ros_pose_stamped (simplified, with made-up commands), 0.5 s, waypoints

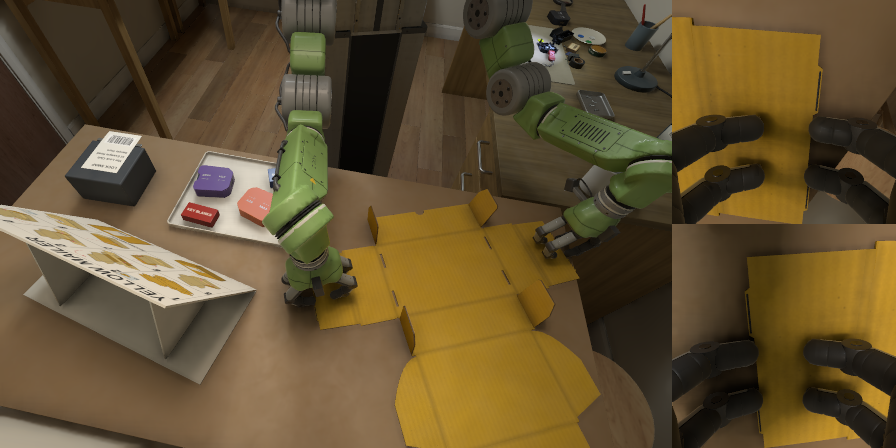R 529 -253 2, 1 15 -99, 0 99 15, 27, tips 18 -23 131, 18 20 131, -18 20 131, -18 -23 131. L 529 256 2, 0 -16 -99, -1 99 -16, 27, tips 18 23 131, 18 -20 131, -18 -21 130, -18 22 131. Base. Camera 802 -322 642, -54 17 -82, 21 98 6
right_pose: {position: {x: 0.5294, y: -0.2528, z: 0.0022}, orientation: {x: 0.000, y: 0.997, z: 0.077, w: 0.003}}
right_gripper: {position: 0.0272}
right_thumb: {thumb_x: 0.0185, thumb_y: -0.0230, thumb_z: 0.1311}
right_index: {index_x: 0.0184, index_y: 0.0202, index_z: 0.1306}
right_middle: {middle_x: -0.0184, middle_y: 0.0202, middle_z: 0.1306}
right_ring: {ring_x: -0.0184, ring_y: -0.0228, ring_z: 0.1313}
left_pose: {position: {x: 0.5293, y: 0.2563, z: 0.0020}, orientation: {x: -0.003, y: 0.997, z: -0.078, w: 0.000}}
left_gripper: {position: 0.0270}
left_thumb: {thumb_x: 0.0184, thumb_y: 0.0226, thumb_z: 0.1311}
left_index: {index_x: 0.0184, index_y: -0.0204, index_z: 0.1307}
left_middle: {middle_x: -0.0184, middle_y: -0.0206, middle_z: 0.1303}
left_ring: {ring_x: -0.0184, ring_y: 0.0221, ring_z: 0.1312}
base: {forward: 0.0000, left: 0.0000, turn_left: 0.000}

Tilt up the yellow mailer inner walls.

right_pose: {position: {x: 0.5295, y: -0.2451, z: 0.0215}, orientation: {x: 0.000, y: 0.997, z: 0.079, w: 0.002}}
right_gripper: {position: 0.0135}
right_thumb: {thumb_x: 0.0185, thumb_y: -0.0191, thumb_z: 0.1307}
right_index: {index_x: 0.0184, index_y: 0.0206, index_z: 0.1299}
right_middle: {middle_x: -0.0184, middle_y: 0.0206, middle_z: 0.1299}
right_ring: {ring_x: -0.0184, ring_y: -0.0189, ring_z: 0.1308}
left_pose: {position: {x: 0.5294, y: 0.2490, z: 0.0212}, orientation: {x: 0.001, y: 0.997, z: -0.078, w: 0.000}}
left_gripper: {position: 0.0137}
left_thumb: {thumb_x: 0.0184, thumb_y: 0.0188, thumb_z: 0.1306}
left_index: {index_x: 0.0184, index_y: -0.0203, index_z: 0.1310}
left_middle: {middle_x: -0.0184, middle_y: -0.0208, middle_z: 0.1303}
left_ring: {ring_x: -0.0184, ring_y: 0.0190, ring_z: 0.1297}
base: {forward: -0.0001, left: 0.0000, turn_left: 0.000}
